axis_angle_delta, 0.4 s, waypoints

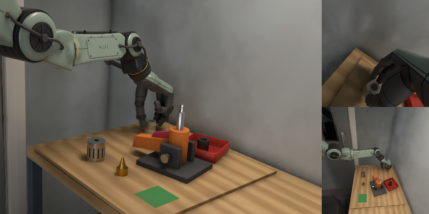R 853 187 47, 0 0 -100, 100 -6 0, 37, tips 19 28 149, 30 85 150, 8 84 150, -13 48 80. Camera 24 -684 450, 68 68 -29, 72 -69 8

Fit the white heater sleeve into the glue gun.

position: 0.0 0.0 -0.9; rotation: 0.17 -0.98 -0.08 0.2; gripper: 2.3; thumb: 0.0 0.6 0.0; index: 0.0 -0.6 0.0; middle: 0.0 -0.8 0.0; ring: 0.0 0.0 0.0
